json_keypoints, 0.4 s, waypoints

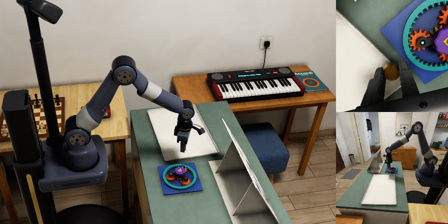R 533 -34 103, 0 1 -100, -41 -91 -1, 24. Base. Camera 140 -1382 1378, 18 77 -61, 98 -21 3
{"arm": {"points": [532.8, -35.2, 223.2, 542.2, -14.3, 103.4, 524.4, -54.1, 103.0]}, "base": [0.0, 0.0, 0.000]}

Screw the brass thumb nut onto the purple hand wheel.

{"arm": {"points": [502.4, -112.7, 224.9, 507.4, -103.2, 104.9, 497.4, -120.5, 104.8]}, "base": [0.0, 0.2, 0.000]}
